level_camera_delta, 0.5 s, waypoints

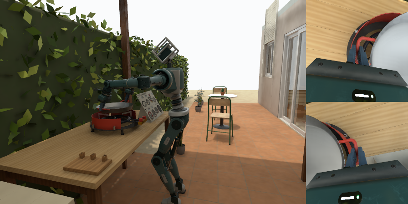R -270 262 1775, -39 91 15, 34 -1 94, 10. L -407 268 1390, -39 91 15, 34 -1 94, 10. Base. Camera 471, 0 16 99, 100 3 0

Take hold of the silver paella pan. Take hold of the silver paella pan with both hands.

R500512468499499501490 L502512468499499500490 B500500500
